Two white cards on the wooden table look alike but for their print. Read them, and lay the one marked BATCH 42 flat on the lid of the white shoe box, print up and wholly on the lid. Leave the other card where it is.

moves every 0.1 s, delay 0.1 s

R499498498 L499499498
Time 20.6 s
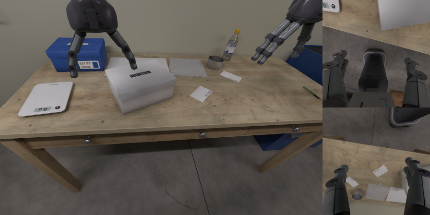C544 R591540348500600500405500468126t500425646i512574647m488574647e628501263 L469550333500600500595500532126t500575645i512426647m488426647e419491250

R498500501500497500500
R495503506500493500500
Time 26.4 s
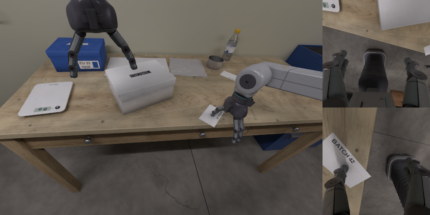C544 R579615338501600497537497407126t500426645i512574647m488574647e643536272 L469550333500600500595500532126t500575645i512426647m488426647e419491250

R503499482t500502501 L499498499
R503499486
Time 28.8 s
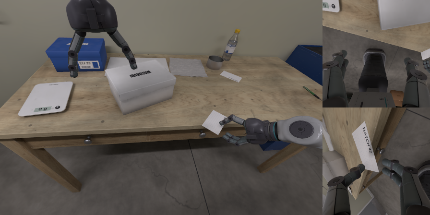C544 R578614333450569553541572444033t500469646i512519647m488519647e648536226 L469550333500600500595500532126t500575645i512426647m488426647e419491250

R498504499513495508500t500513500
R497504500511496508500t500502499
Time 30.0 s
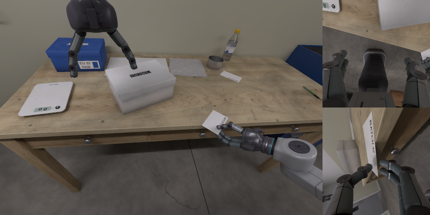C544 R574618336434542562531591471016t500483646i512515646m488515646e646572214 L469550333500600500595500532126t500575645i512426647m488426647e419492250

R497498502
R497498501
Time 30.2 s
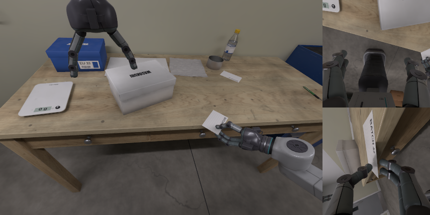C544 R573618337434542562531591471016t500483646i512515646m488515646e646572215 L469550333500600500595500532126t500575645i512426647m488426647e419492250

R497498501
R497497501
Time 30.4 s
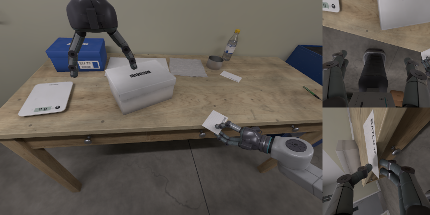C544 R573618337434542562531591471016t500483646i512515646m488515646e646572215 L469550333500600500595500532126t500575645i512426647m488426647e419492250

R497497501
hold
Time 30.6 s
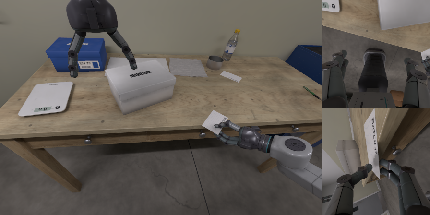C544 R572618338434542562531591471016t500483646i512515646m488515646e646571216 L469550333500600500595500532126t500575645i512426647m488426647e419492250

R499498500
R499498499
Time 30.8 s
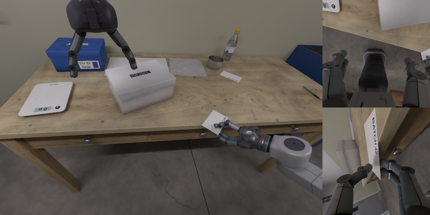C544 R572618338434542562531591471016t500483646i512515646m488515646e647571217 L469550333500600500595500532126t500575645i512426647m488426647e419492250

R499498499
hold
hold
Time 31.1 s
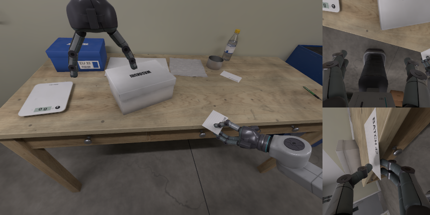C544 R572618338434542562531591471016t500483646i512515646m488515646e647571217 L469550333500600500595500532126t500575645i512426647m488426647e419492250

R500498498t500506500i500496501m500496501
R501498497
Rt500506500i500495500m500495500
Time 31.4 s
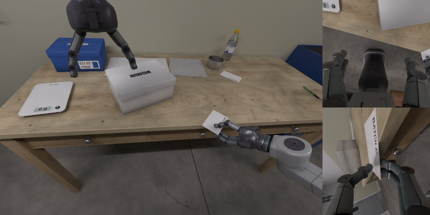C544 R572618338434542562531591471010t500486646i512513647m488513647e646571216 L469550333500600500595500532126t500575645i512426647m488426647e419492250

Rt500506500i500494500m500494500
Rt500506500i500494500m500494500
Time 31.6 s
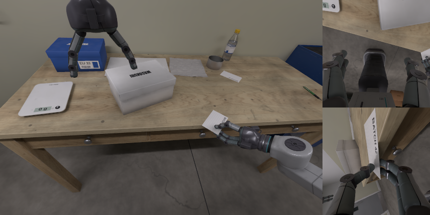C544 R573618338434542562531591471004t500489646i512510647m488510647e646571216 L469550333500600500595500532126t500575645i512426647m488426647e419492250

R499497499t500505500i500494500m500494500
R499487499t500503499i500498499m500498499
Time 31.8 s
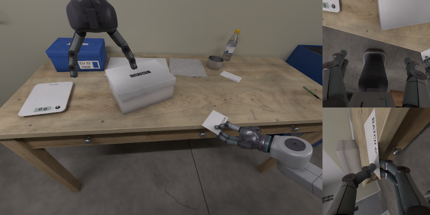C544 R573618338434542562531591471000t500492646i512508648m488508648e646571216 L469550333500600500595500532126t500575645i512426647m488426647e419492250

R499475500t500505497i500496498m500496498
R497463502t500509495i500495497m500494497
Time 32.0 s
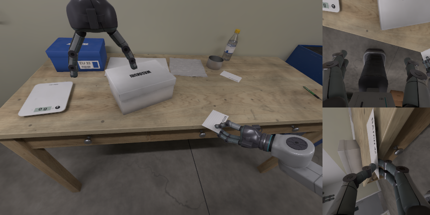C544 R572613338434542562531591471000t500492646i512507647m488507647e647568216 L469550333500600500595500532126t500575645i512426647m488426647e419492250

R494456505i500494497m500494497
R489451510t500509496i500494497m500493497
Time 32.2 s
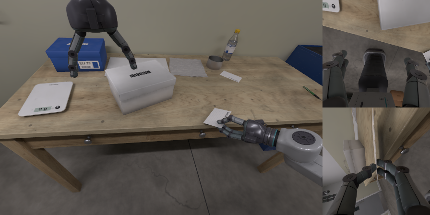C544 R571604339434542562531591471000t500493645i512507646m488507647e648563218 L469550333500600500595500532126t500575645i512426647m488426647e419492250

R486450514
R485457516e506480527
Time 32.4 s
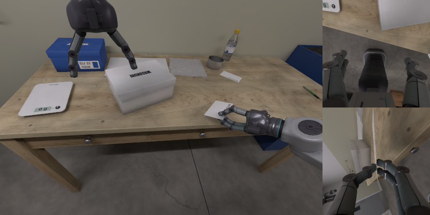C544 R569594342434543562531590471000t500493645i512507646m488507646e650557222 L469550333500600500595500532126t500575645i512426647m488426647e419492250

R486465516e505486527
R491479510e503493518
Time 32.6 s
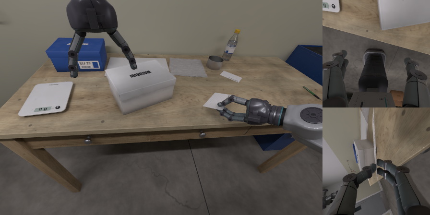C544 R566587346434543562531590471000t500493645i512507646m488507646e651553227 L469550333500600500595500532126t500575645i512426647m488426647e419492250

hold
hold
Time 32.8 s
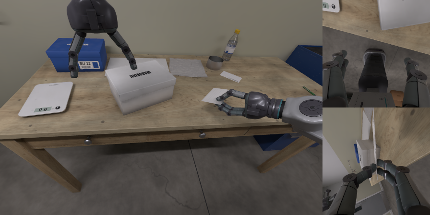C544 R565585347434543562531590471000t500493645i512507646m488507646e651553229 L469550333500600500595500532126t500575645i512426647m488426647e419492250

hold
R491488502500499500500
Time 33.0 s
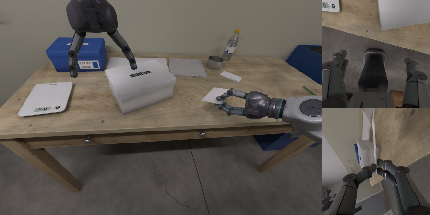C544 R565585347434542562531591471000t500493645i512507646m488507646e651553229 L469550333500600500595500532126t500575645i512426647m488426647e419491250

R480479506500497500500
R468475511500496499500
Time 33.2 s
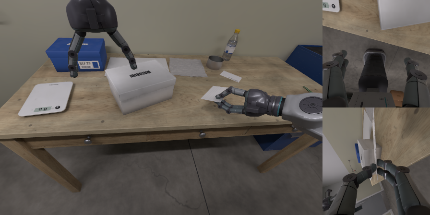C544 R561581348432542560531591472000t500493645i512507646m488507646e651551233 L469550333500600500595500532126t500575645i512426647m488426647e419492250

R458474515499495499500
R453478516499495499500
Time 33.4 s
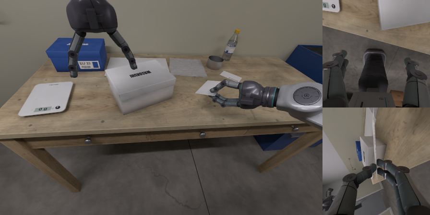C544 R552576352431543558533590472000t500493645i512507646m488507646e651548243 L469550333500600500595500532126t500575645i512426647m488426647e419492250

R451481517500496499500
R450484517500496499500
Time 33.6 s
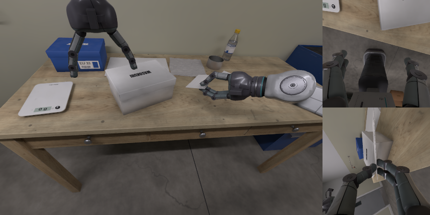C544 R542572355429544555535590473000t500493645i512507646m488507646e650548256 L469550333500600500595500532126t500575645i512426647m488426647e419491250

R450487517500495499500
R449490518500495500500
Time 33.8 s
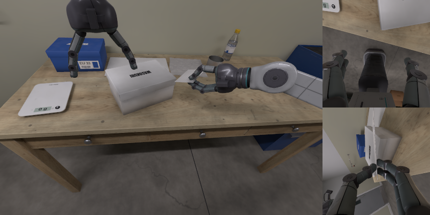C544 R531570359427545552536589474000t500494645i512507646m488507646e646552269 L469550333500600500595500532126t500575645i512426647m488426647e419491250

R448493518500496500500e472521560
R448495518500496499500
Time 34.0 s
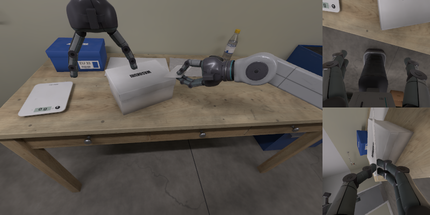C544 R520568363426545550537589475000t500494645i512507646m488507646e640556281 L469550333500600500595500532126t500575645i512426647m488426647e419491250

R449497517500496499500
R449502517499495499500
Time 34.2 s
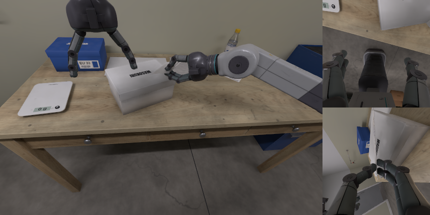C544 R509568367424545547539589476000t500494645i512507646m488507646e633559293 L469550333500600500595500532126t500575645i512426647m488426647e420491249

R452506516499496499500
R460511513500497499500
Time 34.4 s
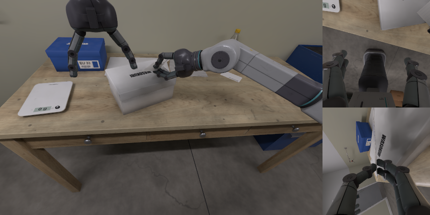C544 R499570371423547544540589476000t500494645i512507646m488507646e625561301 L469550333500600500595500532126t500575645i512426647m488426647e420491249

R470514510500497499500
R485513505498498496500
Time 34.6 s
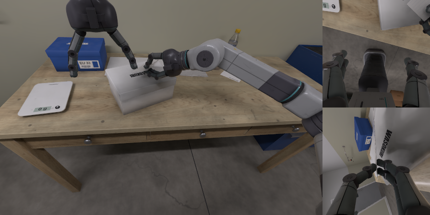C544 R492573374423547542541588477000t500494645i512507646m488507646e619563306 L469550333500600500595500532126t500575645i512426647m488426647e420491249

R494512501496500492500
R498510499496500491500
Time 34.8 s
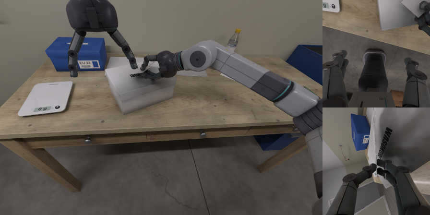C544 R491576374425553540546585475000t500494645i512507646m488507646e616563308 L469550333500600500595500532126t500575645i512426647m488426647e420491249

R498509498495500491500
R499507499495500490500
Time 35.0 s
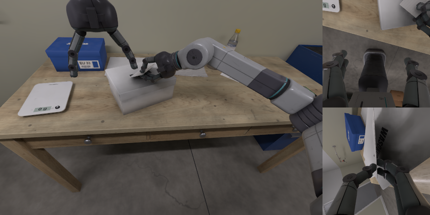C544 R491579374429559538552581472000t500494645i512507646m488507646e614563309 L469549333500600500595500532126t500575645i512426647m488426647e420491249

R498504499495500490500
R499502499
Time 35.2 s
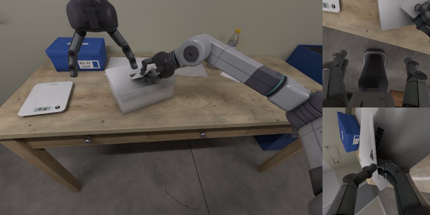C544 R490580374433565536558576469000t500494645i512507646m488507647e612561311 L469550333500600500595500532126t500575645i512426647m488426647e420491249

R499499499499500498500
hold
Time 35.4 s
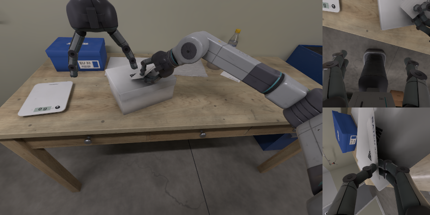C544 R491580374434567535559575468000t500494645i512507646m488507647e611561312 L469550333500600500595500532126t500575645i512426647m488426647e420491249

hold
R493491502497500494500t500506498i500496499m500495498
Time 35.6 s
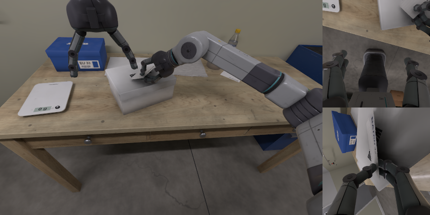C544 R490580374434567535559574468000t500494645i512507646m488507647e611561312 L469550333500600500595500532126t500575645i512426647m488426647e420491249

R487485505494500488500t500502499i500499499m500498499
R488490504492500485500t500499500i500501500m500501500
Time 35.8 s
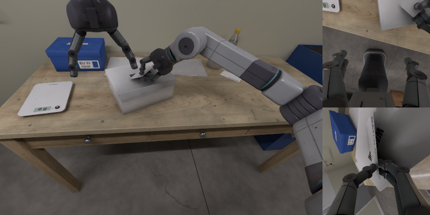C544 R488578376440573532565568465000t500493645i512507646m488507647e604558316 L469549333500600500595500532126t500575645i512426647m488426647e419491249

R494500501491500483500t500499500i500501500m500501500
R498504500491500483500t500498500i500502500m500502500
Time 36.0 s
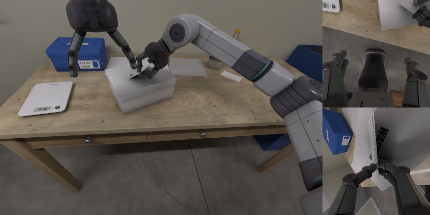C544 R487578376449582527572557461000t500492645i512508646m488509647e598555319 L469550333500600500595500532126t500575645i512426647m488426647e420491249

R499504499491501483500t500497500i500502500m500502500
R499504498492501484500t500493500i500506500m500505500
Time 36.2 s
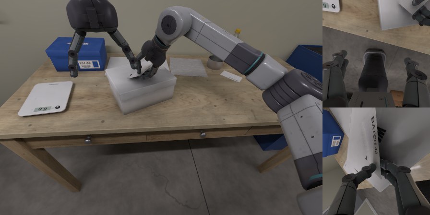C544 R487580376460589521579545457002t500491645i512510647m488510647e591551321 L470550333500600500595500532126t500575645i512426647m488426647e420491249

R500503498493500485500t500486500i500512500m500512499
R502502497494500488500t500480499i500517500m500515499
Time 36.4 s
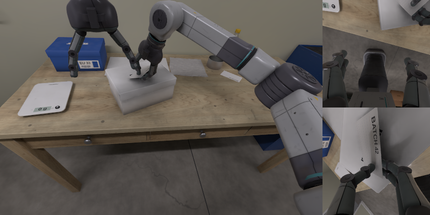C544 R488581376470594516583534455012t500485646i512514647m488514647e585549322 L470550333500600500595500532126t500575645i512426647m488426647e420491249

R504500496495500491500t500485500m500514500
R507500494497500494500t500492500m500509500
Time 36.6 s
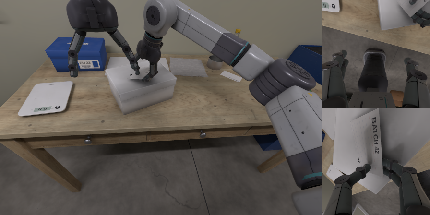C544 R489581375477597512585526454034t500473645i512524647m488523647e582548323 L470550332500600500595500532126t500575645i512426647m488426647e420491249

R509499493499500497500
R511497493
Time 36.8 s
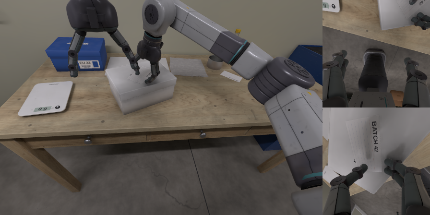C544 R491582374480597511586523454039t500471645i512527647m488527647e583547322 L470550332500600500595500532126t500575645i512426647m488426647e420491249

R511496493500500499500e508497498
R507497495
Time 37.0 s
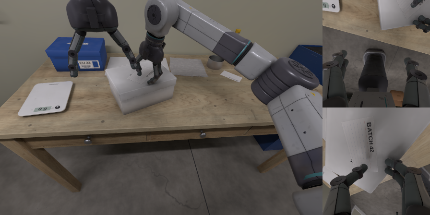C544 R493581373480597511586523454040t500471645i512528647m488528647e585547322 L470549332500600500595500532126t500575645i512426647m488426647e420491249

R501498497
hold
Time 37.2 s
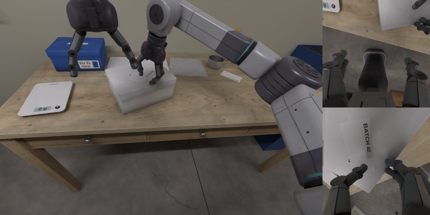C544 R494581372480597511586523454040t500471645i512528647m488528647e586546322 L470549333500600500595500532126t500575645i512426647m488426647e420491249

hold
R502476498t500497500i500503500m500503500
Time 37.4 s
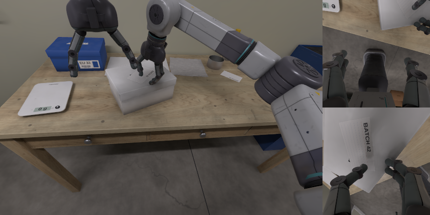C544 R494581372480597511586522454040t500471645i512528647m488528647e586546322 L470549333500600500595500532126t500575645i512426647m488426647e420491249

R505454496t500492500i500508500m500509500
R509445492t500486500i500514500m500514500
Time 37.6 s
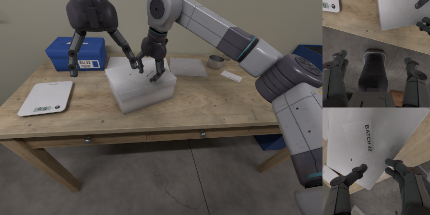C545 R495572372480597511586523454045t500468645i512530647m488530647e585542321 L470549332500600500595500532126t500575645i512426647m488426647e420491249

R514449489t500483500i500517500m500517500
R517459489t500482500i500519500m500518500
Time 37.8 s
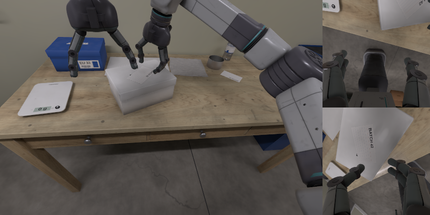C544 R498561370480597511586523454064t500459646i512540647m488540647e586538321 L470549332500600500595500532126t500575645i512426647m488426647e420491249

R517470490t500482500i500519500m500519500
R511483494t500481500i500519500m500519500
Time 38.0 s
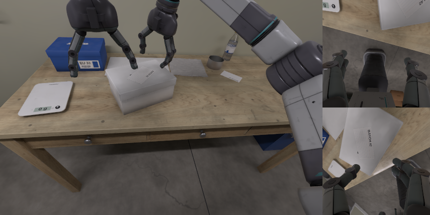C544 R502555368480597511586523454086t500448646i512551647m488551647e588536320 L470549333500600500595500532126t500575645i512426647m488426647e420491249

Rt500482500i500519500m500519500
R499499498t500482499i500517499m500517499
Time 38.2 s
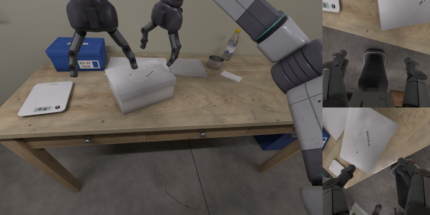C544 R503553368480597511586523454110t500436646i512563647m488563647e589536319 L470550333500600500595500532126t500575645i512426647m488426647e420491249

Rt500489499
Rt500495500
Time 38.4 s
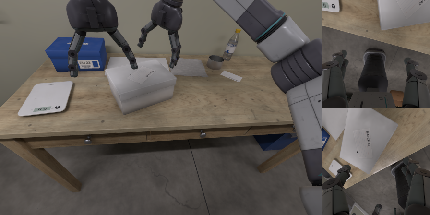C544 R503553368480597511586522454126t500426645i512572647m488572646e589535319 L470550333500600500595500532126t500575645i512426647m488426647e420491249

Rt500498500
hold
